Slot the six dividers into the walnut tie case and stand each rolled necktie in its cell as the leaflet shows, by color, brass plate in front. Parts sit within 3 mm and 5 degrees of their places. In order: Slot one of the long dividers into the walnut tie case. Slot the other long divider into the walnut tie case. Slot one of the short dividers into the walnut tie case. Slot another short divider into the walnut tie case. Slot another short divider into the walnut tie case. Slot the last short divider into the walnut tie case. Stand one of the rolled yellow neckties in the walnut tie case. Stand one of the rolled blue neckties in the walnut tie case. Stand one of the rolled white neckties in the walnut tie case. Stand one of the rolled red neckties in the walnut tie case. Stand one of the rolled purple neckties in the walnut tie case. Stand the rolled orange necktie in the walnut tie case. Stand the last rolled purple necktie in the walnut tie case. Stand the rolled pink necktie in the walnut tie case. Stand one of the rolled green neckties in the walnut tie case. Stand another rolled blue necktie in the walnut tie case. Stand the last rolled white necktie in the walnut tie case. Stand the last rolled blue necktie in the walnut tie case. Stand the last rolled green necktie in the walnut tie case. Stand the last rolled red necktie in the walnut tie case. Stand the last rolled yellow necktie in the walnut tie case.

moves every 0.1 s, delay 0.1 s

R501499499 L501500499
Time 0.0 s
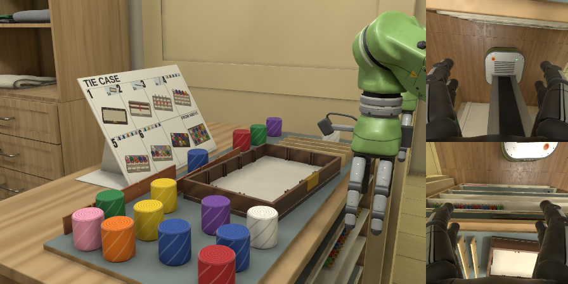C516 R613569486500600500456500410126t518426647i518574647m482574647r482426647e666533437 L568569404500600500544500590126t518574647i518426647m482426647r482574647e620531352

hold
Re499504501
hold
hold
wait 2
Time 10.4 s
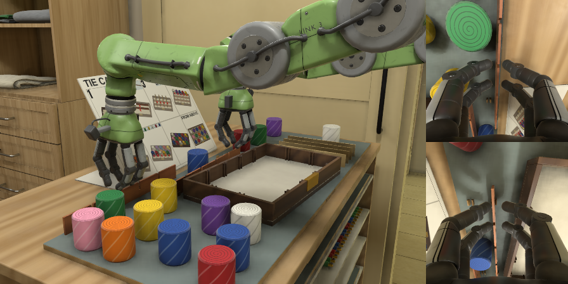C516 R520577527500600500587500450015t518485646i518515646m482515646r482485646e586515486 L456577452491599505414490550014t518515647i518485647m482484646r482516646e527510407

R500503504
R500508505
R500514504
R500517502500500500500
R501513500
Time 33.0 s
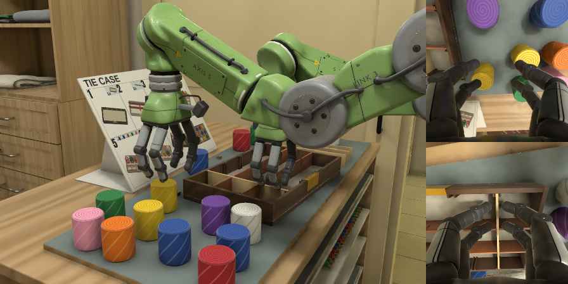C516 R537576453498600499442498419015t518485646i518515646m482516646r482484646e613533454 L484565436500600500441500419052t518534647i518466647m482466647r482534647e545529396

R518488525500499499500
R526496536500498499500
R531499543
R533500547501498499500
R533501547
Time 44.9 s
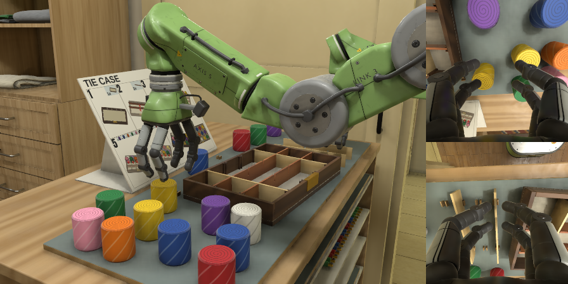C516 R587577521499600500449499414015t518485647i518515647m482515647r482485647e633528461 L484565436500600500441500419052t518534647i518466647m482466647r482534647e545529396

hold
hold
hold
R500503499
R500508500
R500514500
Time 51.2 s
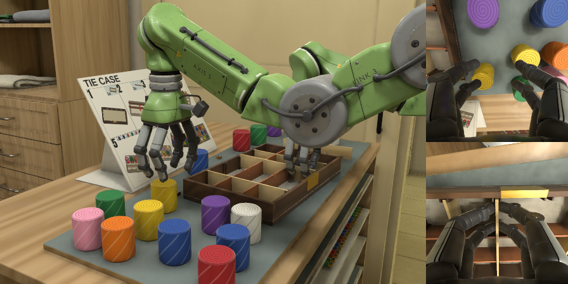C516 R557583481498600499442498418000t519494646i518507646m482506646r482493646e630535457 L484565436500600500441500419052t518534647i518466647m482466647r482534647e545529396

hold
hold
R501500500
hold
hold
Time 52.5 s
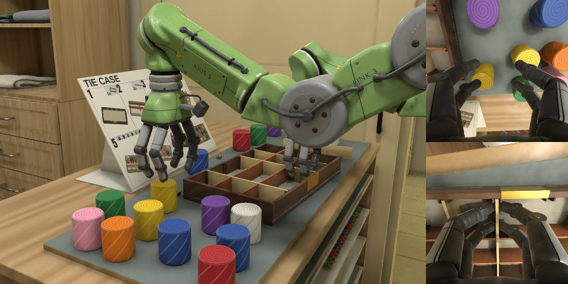C516 R557583481498600499442498418003t519491646i518510647m482509646r482490646e630535457 L484565436500600500441500419052t518534647i518466647m482466647r482534647e545529396

Rt500495501
Ri500504500
Ri500501500m500501500
Rt500499500
hold
R501499499
R501498499
hold
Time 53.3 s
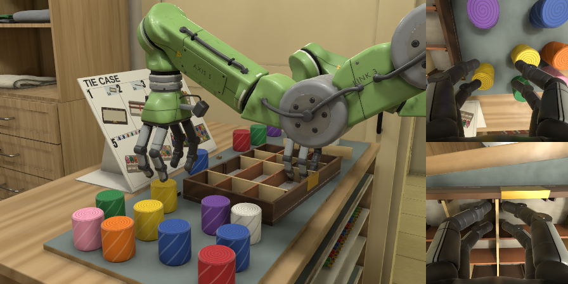C516 R557583481498600499442498418015t519484646i518516647m482515647r482485646e630535457 L484565436500600500441500419052t518534647i518466647m482466647r482534647e545529396

hold
R501496500
R500489500
R501481501
R504475503
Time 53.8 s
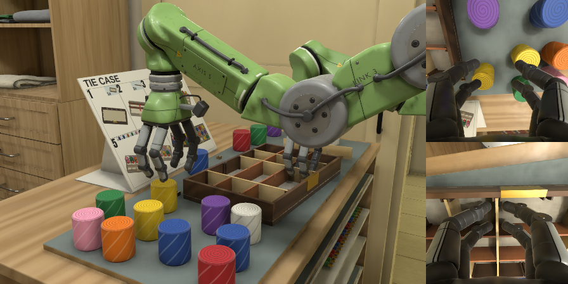C516 R557581481498600499442498418015t519484646i518516647m482515647r482485646e630534457 L484565436500600500441500419052t518534647i518466647m482466647r482534647e545529396

R510477511500499500500
R517485522
R525494532500498499500
R530498541
R533500546501498499500
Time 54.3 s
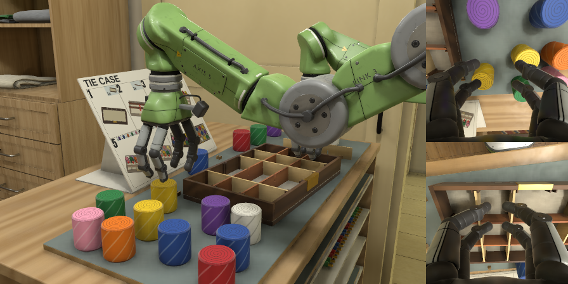C516 R563572489498600499444498417015t519484646i518516647m482515647r482485646e631530457 L484565436500600500441500419052t518534647i518466647m482466647r482534647e545529396

R535501547501498499500
R534500546501498499500
R534500546501498499500
R534499547501498499500e496493512
R534499547502497499500e496493516
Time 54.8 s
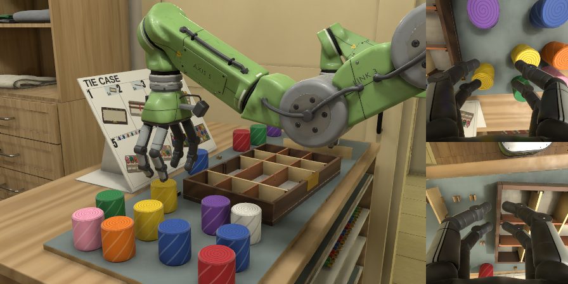C516 R580572514499600499447498416015t519484646i518516647m482515647r482485646e632528460 L484565436500600500441500419052t518534647i518466647m482466647r482534647e545529396

R533501544e496495518
R530503540501498499500
R523507531
R515513520
R507514509
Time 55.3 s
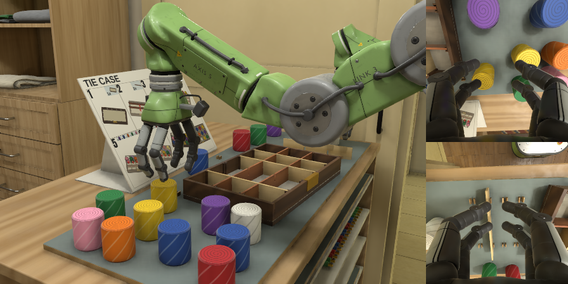C516 R595574535500600499450499414015t519484646i518516647m482515647r482485646e630525469 L484565436500600500441500419052t518534647i518466647m482466647r482534647e545529396

hold
R501501499
R501499499501499500500
hold
R500500499
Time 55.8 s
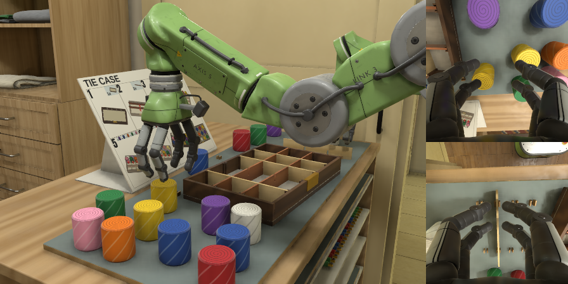C516 R597578538500600500450500413015t519484646i518516647m482515647r482485646e630527469 L484565436500600500441500419052t518534647i518466647m482466647r482534647e545529396

hold
R500501499e499507501
R499503499e499508501
R499508499500501500500e499507500
R499514500e500506500
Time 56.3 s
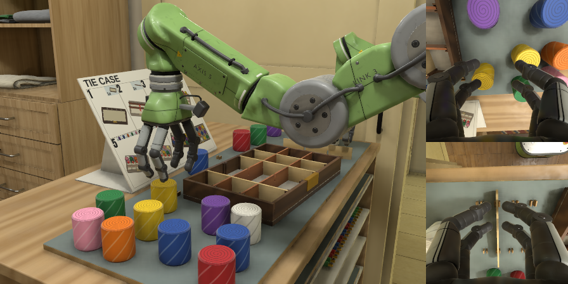C516 R597579538500600500450500413015t519484646i518516647m482515647r482485646e630529470 L484565436500600500441500419052t518534647i518466647m482466647r482534647e545529396

R499517499e500507499
R500513499e500506499
R500506499501500501500e500503499
hold
R501499499
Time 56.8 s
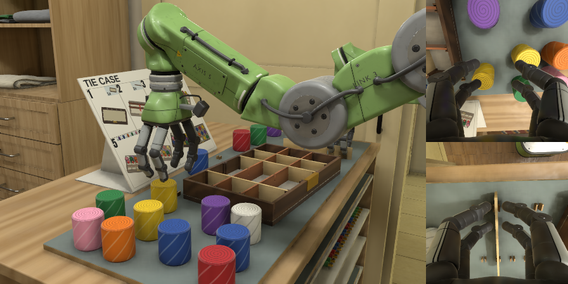C516 R596585538500600500450500414015t519484646i518516647m482515647r482485646e630532469 L484565436500600500441500419052t518534647i518466647m482466647r482534647e545529396

hold
hold
R500500499t500504500i500495500m500495500r500504500 L500500503501500501500t500502500i500497500m500498500r500503500
R500501499 L499502508502500503500
Rt500504500i500495500m500495500r500504500 L496505519504500506500t500502500m500498500
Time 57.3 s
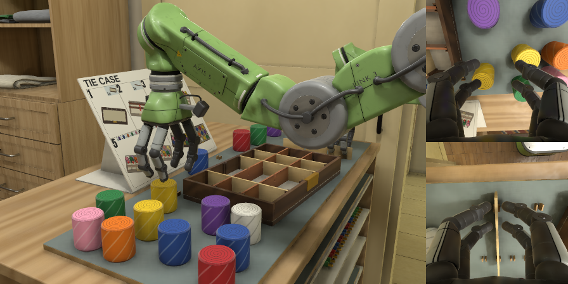C516 R596585538499600500450500414014t519485646i518515647m482514647r482485646e630532469 L484565436500600501441500419053t518535647i518466647m482466647r482534647e545530397

R501501500t500504500i500495500m500495500r500505500 L494508528505500508500
Rt500504500i500495500m500495500r500505500 L494510528506500508500
R501501499t500504500i500495500m500495500r500505500 L496511523506500506500
Rt500501500i500498499m500498499r500501499 L498507512504500504500
R501499498t500511495i500483491m500483491r500516492
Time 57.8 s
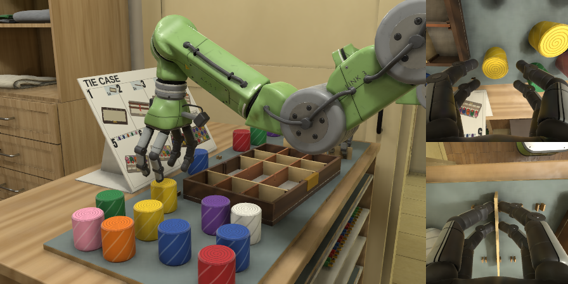C516 R596586538499600500450500414002t519491647i518508647m482508647r482491647e630532469 L481570449489599508441500419057t518536646i518464647m482464647r482536647e546533400

R501495499t500521488i500469480m500469480r500531481 L501500499
R500487499t500528482i500461471m500461471r500539472
R500473499i500462472m500462472
R500462498t500526483r500537473
R499461497
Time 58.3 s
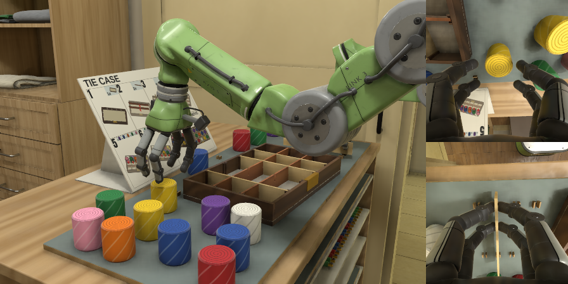C516 R596581538499600501450500414000t519493646i518506646m482506646r482493646e630530469 L480570450487599510441500419057t518536646i518464647m482464647r482536647e547533400

R495467493
R486479484499501499500
R476490474
R469497465500501500500
R464499460500502500500
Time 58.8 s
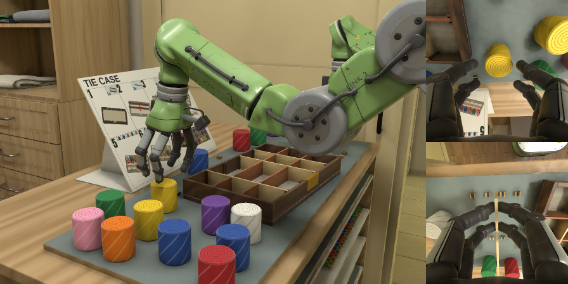C516 R590567532500600500449500414000t519493645i518506646m482506646r482493646e629524468 L480570450487599510441500419057t518536646i518464647m482464647r482536647e547533400

R463499456
R464500455499502501500
R465500454499502501500
R466499454499502501500
R468499453499502501500e496498493 Le499500500
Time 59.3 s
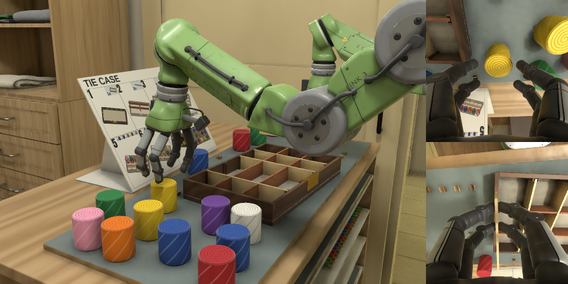C516 R572567510500600501446501416000t519493645i518506646m482506646r482493646e628527462 L480570450487599510441500419057t518536646i518464647m482464647r482536647e547533400

R470499451499502501500e495496494
R472499450499502501500e493498494
R473499450499502501500
R474500450499502500500
R476500452e487500495
